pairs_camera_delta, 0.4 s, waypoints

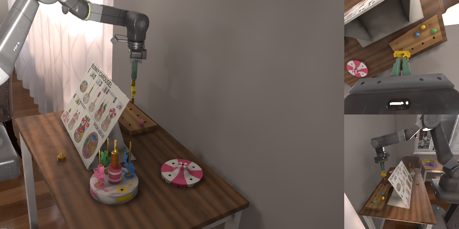R -161 -165 1447, -11 88 45, -17 -47 87, 5. Base. Camera 1570, 10 -89 -45

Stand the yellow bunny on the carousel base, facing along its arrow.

position x=+48 y=+65 z=-146 rotation rx=-2.6 ry=+17.7 rz=+9.2 grip=-5 | base forward=+0 left=+0 turn_left=+0.0
